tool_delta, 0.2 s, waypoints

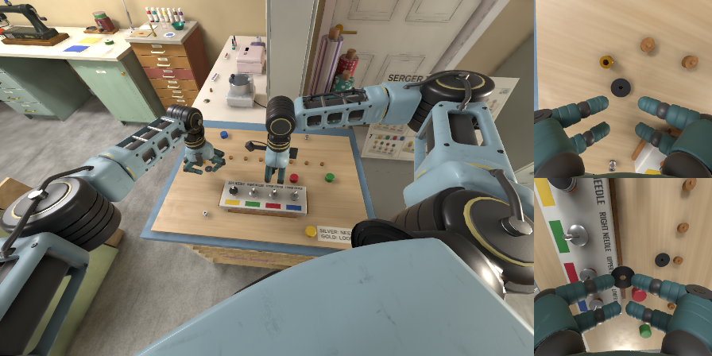R 30 474 336, 0 100 1, 17 -1 99, 17, tips 19 -17 109, 19 17 110, -19 11 107, -19 -10 107. L -214 523 387, 1 100 -2, 97 0 23, 31, tips 19 24 109, 19 -23 110, -19 -24 109, -19 23 109. Base. Head -27 56. Camera 563, 0 83 56, 100 0 0

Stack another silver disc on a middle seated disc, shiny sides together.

R483453492501500493485t500504498i500493496m500501500r500500500 L503499506501502498499t500500500i500500500m500500500r500500500
